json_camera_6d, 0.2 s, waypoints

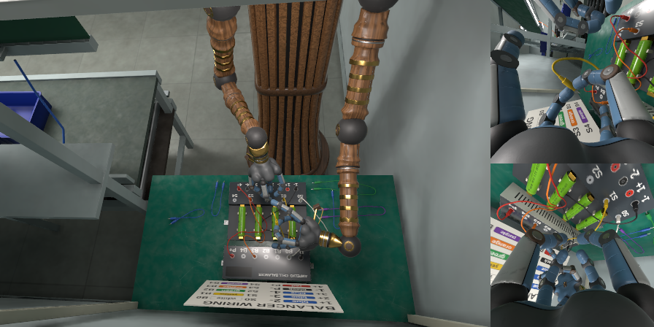R 104 128 1283, 22 80 56, 96 -9 -26, 33, tips 0 -26 179, 26 0 178, 0 26 179, -26 0 178. L 116 244 1187, -91 -17 38, 41 -51 75, 5, tips 0 15 161, 115 0 177, 0 -9 159, -116 0 177. Base. Camera 1466, -10 -39 -92
{"right": {"position": [0.104, 0.128, 1.283], "rotation": [0.157, -0.600, 0.784, 0.962, -0.086, -0.258], "gripper": 0.033, "thumb": [0.000, -0.026, 0.179], "index": [0.026, 0.000, 0.178], "middle": [0.000, 0.026, 0.179], "ring": [-0.026, 0.000, 0.178]}, "left": {"position": [0.116, 0.244, 1.187], "rotation": [-0.063, -0.841, -0.538, 0.413, -0.513, 0.753], "gripper": 0.005, "thumb": [0.000, 0.015, 0.161], "index": [0.115, 0.000, 0.177], "middle": [0.000, -0.009, 0.159], "ring": [-0.116, 0.000, 0.177]}, "base": [0.000, 0.000, 0.000]}

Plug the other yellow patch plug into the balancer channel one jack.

{"right": {"position": [0.090, 0.139, 1.262], "rotation": [0.056, -0.525, 0.849, 0.960, -0.205, -0.190], "gripper": 0.034, "thumb": [0.000, -0.027, 0.179], "index": [0.027, 0.000, 0.178], "middle": [0.000, 0.027, 0.179], "ring": [-0.027, 0.000, 0.179]}, "left": {"position": [0.109, 0.251, 1.203], "rotation": [-0.065, -0.842, -0.535, 0.415, -0.511, 0.753], "gripper": 0.000, "thumb": [0.000, 0.004, 0.153], "index": [0.116, 0.000, 0.177], "middle": [-0.002, 0.005, 0.148], "ring": [-0.116, 0.000, 0.177]}, "base": [0.000, 0.000, 0.000]}
